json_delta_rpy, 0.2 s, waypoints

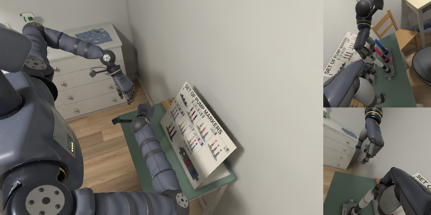R 406 200 178, 9 33 -94, 48 81 33, 0, tips 21 44 80, 17 48 125, 6 43 74, -10 40 66, -22 38 59. L 361 328 203, 0 0 -100, -34 94 0, 29, tips 15 -16 124, 15 -77 125, 7 -43 74, -10 -40 66, -21 -39 60. Camera 243 -423 929, 26 63 -73, 91 -41 -3

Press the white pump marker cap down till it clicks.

{"right": {"position": {"x": -0.6, "y": -2.2, "z": -12.6}, "rotation": {"roll": -0.2, "pitch": 0.1, "yaw": -0.1}, "thumb": {"thumb_x": 0.0, "thumb_y": 0.1, "thumb_z": -0.2}, "index": {"index_x": 0.0, "index_y": -0.8, "index_z": -0.5}, "middle": {"middle_x": 0.0, "middle_y": 0.0, "middle_z": 0.2}, "ring": {"ring_x": 0.0, "ring_y": 0.0, "ring_z": -0.1}, "little": {"little_x": 0.2, "little_y": 0.1, "little_z": 0.6}}, "left": {"position": {"x": -0.1, "y": 0.2, "z": -0.4}, "thumb": {"thumb_x": -0.1, "thumb_y": 0.7, "thumb_z": 0.0}, "index": {"index_x": 0.0, "index_y": -0.4, "index_z": -0.1}, "middle": {"middle_x": -0.4, "middle_y": -0.5, "middle_z": -0.6}, "ring": {"ring_x": -0.1, "ring_y": -0.4, "ring_z": -0.2}, "little": {"little_x": -0.4, "little_y": -0.1, "little_z": -0.5}}}
